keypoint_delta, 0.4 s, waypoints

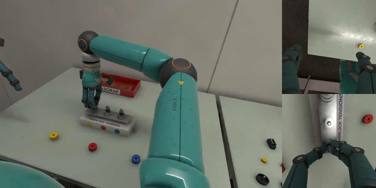R -155 397 518, -2 100 -4, -26 -4 -96, 7, tips 0 -12 145, 12 11 146, -12 11 146. L -456 302 477, 0 100 0, 99 0 -15, 126, tips 0 75 145, 12 -74 147, -12 -74 147. Base. Camera 482, 4 55 84, 100 -6 0

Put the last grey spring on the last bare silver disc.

R500491500505501519495499481t500487500i500513500m500514500 L500500500
